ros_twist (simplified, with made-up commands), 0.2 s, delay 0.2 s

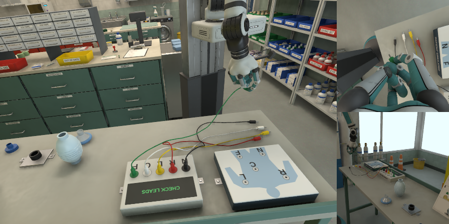R 416 -108 1029, 3 32 -95, 2 -95 -32, 23, tips 0 32 90, 14 -1 144, -3 -11 125, 8 -13 107, -9 0 142. Base. Camera 933 -630 1381, -79 27 -54, 38 92 -10

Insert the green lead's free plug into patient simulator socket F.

twist: {linear: {x: 0.164, y: -0.148, z: 0.057}, angular: {x: -0.66, y: -0.01, z: -0.22}}
gripper: {position: 0.029}
thumb: {thumb_x: 0.000, thumb_y: 0.000, thumb_z: 0.000}
index: {index_x: 0.000, index_y: 0.000, index_z: 0.000}
middle: {middle_x: 0.000, middle_y: 0.000, middle_z: 0.000}
ring: {ring_x: 0.000, ring_y: 0.000, ring_z: 0.000}
little: {little_x: 0.000, little_y: 0.000, little_z: 0.000}
cmd_vel: {linear: {x: 0.000, y: 0.000}, angular: {z: 0.00}}
